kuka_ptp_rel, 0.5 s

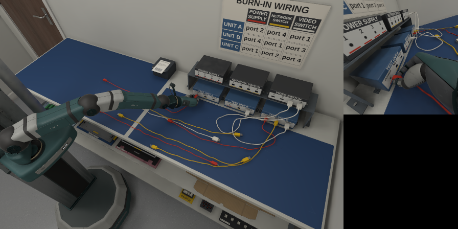R joints -54 78 43 -2 76, 541 727 892, -10 85 -51, 99 5 -11, 2, tips 16 35 125, 16 58 126, 6 45 63. Torso joints 632. Base. Camera 937 -25 1819, -38 49 -78, 85 51 -10

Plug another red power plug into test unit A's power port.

PTP_REL {A1 -0.22, A2 1.17, A3 -2.29, A4 1.14, A5 0.10}
GRIP(0.0)
